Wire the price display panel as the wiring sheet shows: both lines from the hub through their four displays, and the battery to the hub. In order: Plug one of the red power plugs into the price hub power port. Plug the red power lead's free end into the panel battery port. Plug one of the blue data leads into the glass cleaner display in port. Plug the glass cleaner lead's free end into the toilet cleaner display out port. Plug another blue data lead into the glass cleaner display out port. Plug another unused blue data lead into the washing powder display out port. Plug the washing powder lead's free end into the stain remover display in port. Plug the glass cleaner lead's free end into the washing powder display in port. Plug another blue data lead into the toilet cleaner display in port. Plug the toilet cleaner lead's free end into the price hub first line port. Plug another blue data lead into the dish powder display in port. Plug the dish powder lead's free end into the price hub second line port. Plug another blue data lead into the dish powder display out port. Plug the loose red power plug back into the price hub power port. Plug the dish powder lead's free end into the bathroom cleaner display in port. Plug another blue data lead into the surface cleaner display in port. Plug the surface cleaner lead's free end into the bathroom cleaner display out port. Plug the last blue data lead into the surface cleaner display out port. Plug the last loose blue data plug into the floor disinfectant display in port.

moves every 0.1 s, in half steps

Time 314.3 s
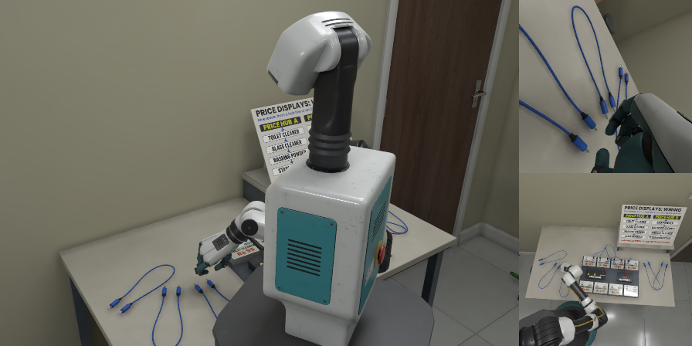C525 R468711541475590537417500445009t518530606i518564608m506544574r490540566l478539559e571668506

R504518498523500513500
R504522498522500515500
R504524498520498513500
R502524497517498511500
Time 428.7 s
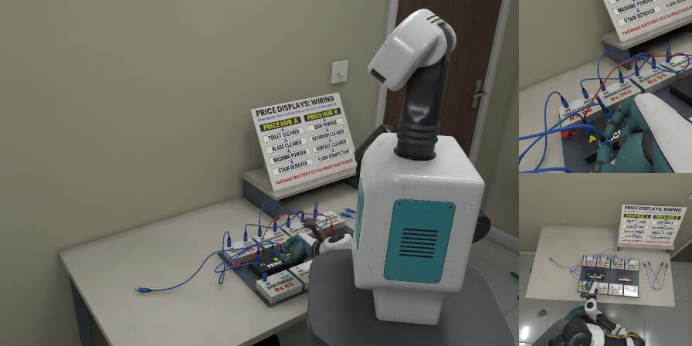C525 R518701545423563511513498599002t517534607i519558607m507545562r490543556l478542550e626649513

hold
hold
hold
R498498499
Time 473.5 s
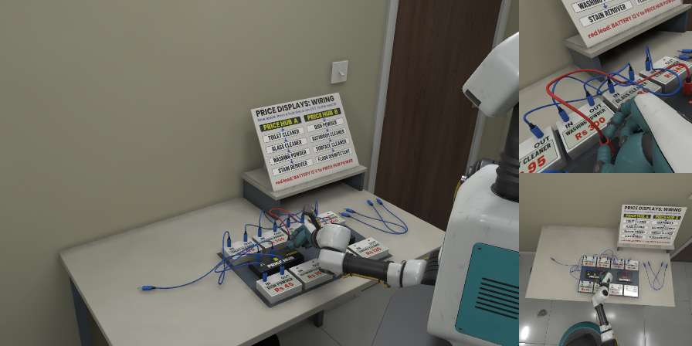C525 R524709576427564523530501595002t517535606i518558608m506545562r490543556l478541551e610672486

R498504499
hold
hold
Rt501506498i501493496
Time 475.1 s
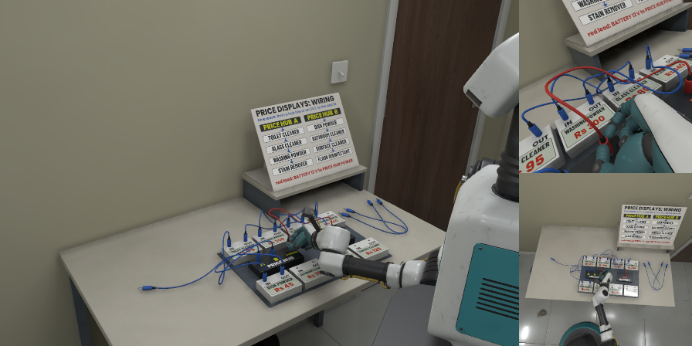C525 R524711576427565523530500595001t519535607i518558607m506545562r490543556l478541551e609672486

R502502497492500471500
R501504496493500477500
R502510497
R504516495
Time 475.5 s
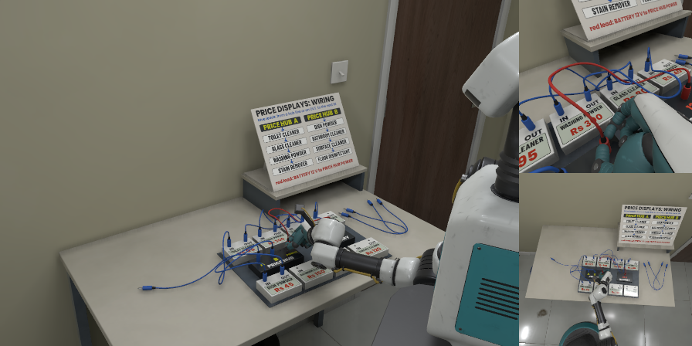C525 R525711576436574521530499595001t519535607i519557607m506545562r490543556l478541551e606672487

R505522494
R504526495
R504532495
Rt501526480i505477484
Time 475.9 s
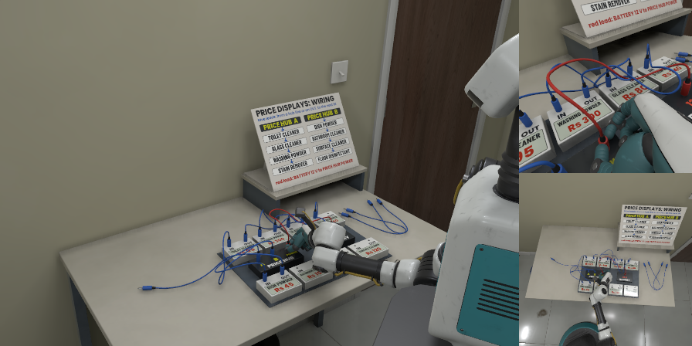C525 R525713576436574521530499595001t520535607i519557606m506545562r490543556l478541551e606672486

R504520495
hold
R501520496
hold
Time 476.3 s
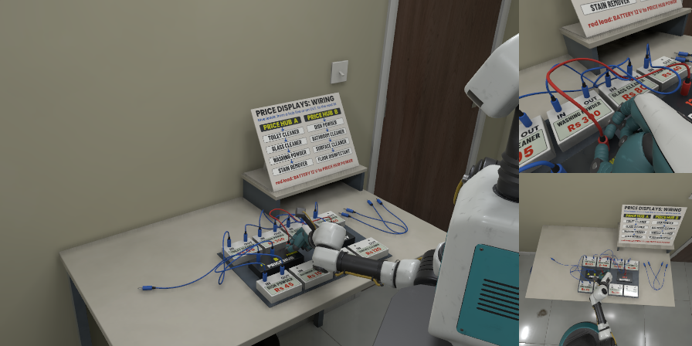C525 R525713576436574521530499595001t521535607i519557606m506545562r490543556l478541551e606672486

R500518497
R500512497
R500504497
R500500497
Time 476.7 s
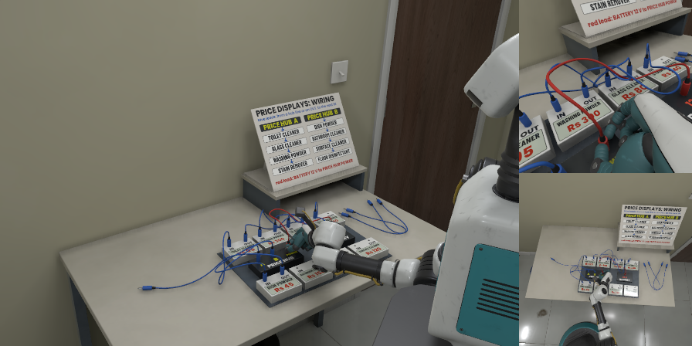C525 R525713576436574520530500595001t521535607i519557607m506545562r490543556l478541551e606672487

R498496499
hold
Rt501521486i504482488
Rt500508496i501493497
Rt500499500i500501500
Rt500497500i500503500
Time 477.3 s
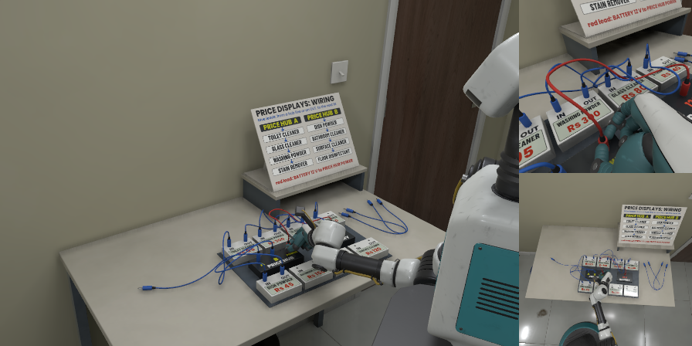C525 R525713576437575520530500595002t520534607i518558607m506545562r490543556l478541551e606672487

Rt501494500i500505499
Rt499493501i499507500m500499505r500498504l500500503
Rt498497500i499504501m500499506r500499504l500499503
Rt497500499m500500507r500498507l501498506
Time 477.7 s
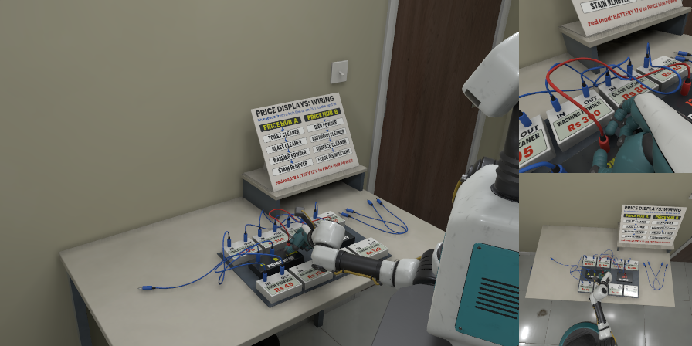C525 R525713576437575520530500595011t520528608i518564607m506544567r490541559l478541553e606672487

R501494498m500500506
R508486496m500500505r500499505l500500503
R515476494m500500502r500500502l500500502
R523466490m500500502r500500502
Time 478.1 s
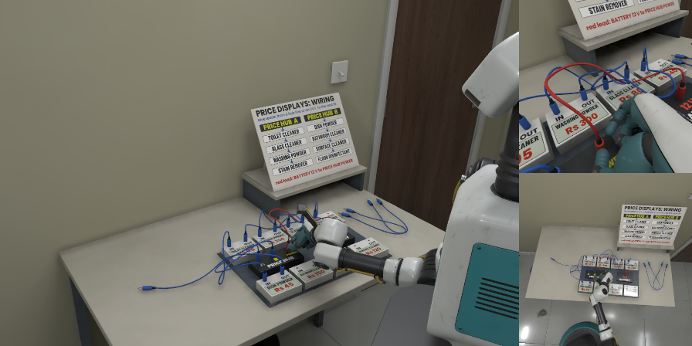C525 R527710575437575520530500595010t518529606i518564608m506544573r490540565l478539558e608672487

R527462488
R519472492l501500501
hold
hold
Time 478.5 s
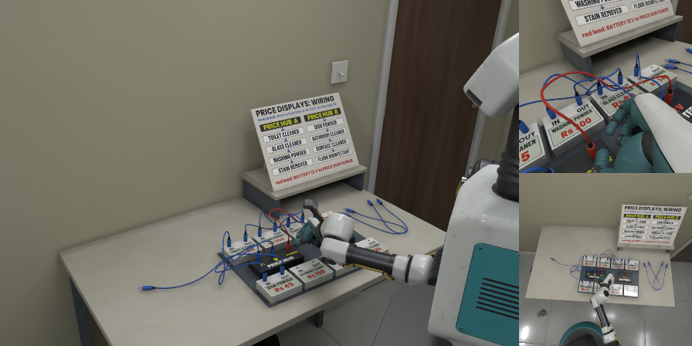C525 R530706574437575520530500595010t518529606i518564608m506544574r490540566l479539559e614671488

R498496499
hold
R508486499
R521470499500502500500
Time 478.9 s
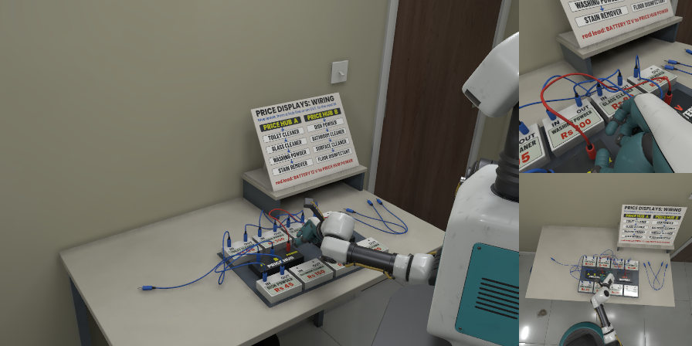C525 R531705575437575520530500595010t518529606i518564608m506544574r490540566l479539559e615671488

R546458503498508499500
R571454510497512498500
R588458518497518498500
R593466525498522496500
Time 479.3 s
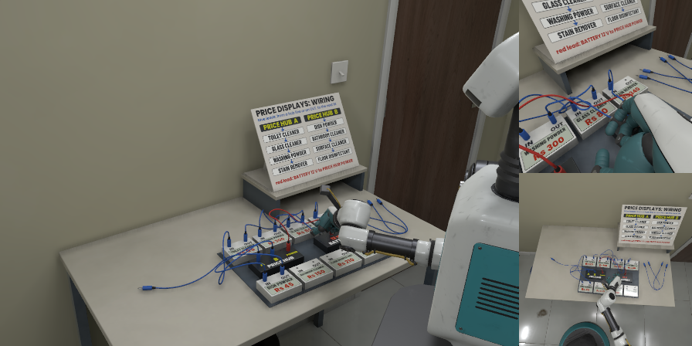C525 R547696578440576525540501592010t518529606i518564608m506544574r490540566l479539559e629664495

R591478533500524497500
R585488547501526498500
R574504555504526498500
R558522559507522501500
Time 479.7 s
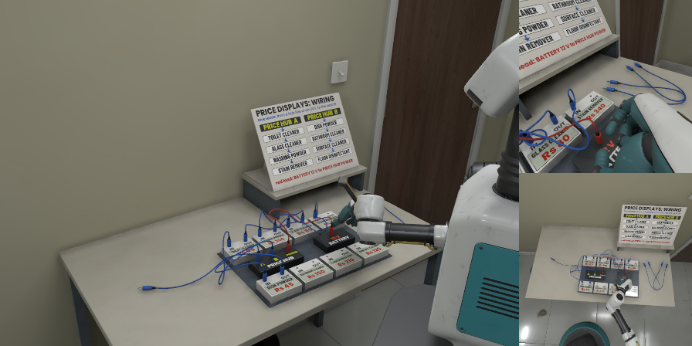C525 R564696588447576537556499583010t518529606i518564608m506544574r490540566l479539559e641653502

R536536551506516502500
R516540535504510501500
R501534518
hold
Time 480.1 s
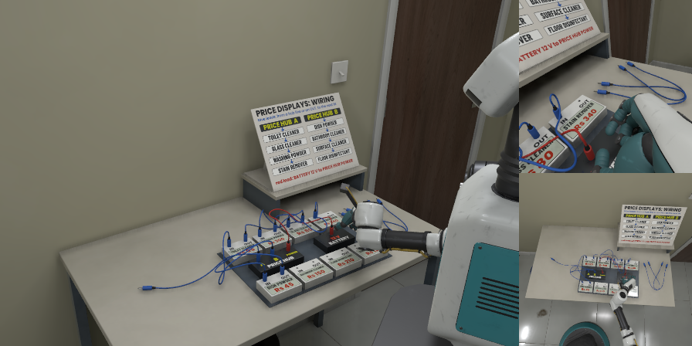C525 R567704596448575542561498579010t518529606i518564608m506544574r490540566l479539559e635658500

hold
hold
R500498497
hold
hold
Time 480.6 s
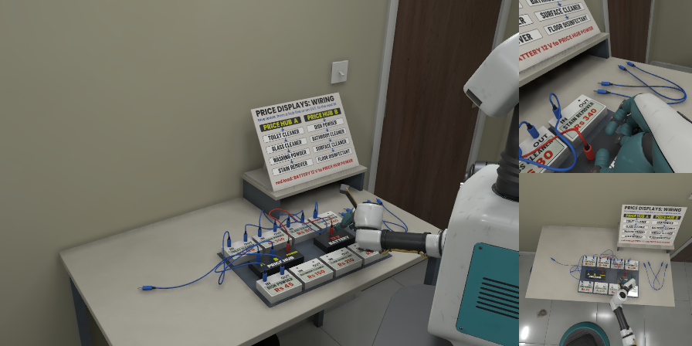C525 R567704595448575542561497579010t518529606i518564608m506544574r490540566l479539559e635658500

R493504502
R487512507
R484518510
R485516509
